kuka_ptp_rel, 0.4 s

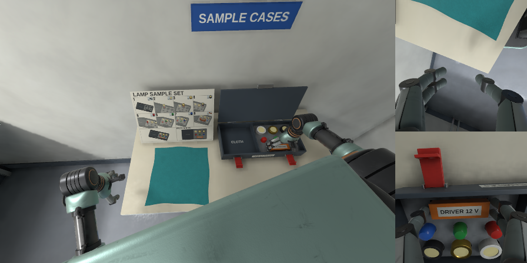R joints -15 53 77 56 -67 -84, 330 -577 46, 2 -1 -100, 28 96 -1, 114, tips 0 -69 145, 12 62 147, -12 62 147. L joints -12 3 119 3 -99 2, 382 247 126, 15 0 -99, -99 0 -15, 53, tips 0 36 146, 12 -35 146, -12 -35 146. Torso joints 860. Base. Head -20 57. Camera 117 -26 808, 51 -18 -84, -34 -94 0

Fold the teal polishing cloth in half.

R: PTP_REL {A1 0.04, A2 -0.03, A3 -0.05, A4 -0.01, A5 -0.02, A6 -0.04}
R: GRIP(122.1)
R: SET_thumb({thumb_x 0.0, thumb_y 1.1, thumb_z 0.0})
R: SET_index({index_x 0.0, index_y 2.8, index_z 0.0})
R: SET_middle({middle_x 0.0, middle_y 2.8, middle_z 0.0})
L: GRIP(54.0)
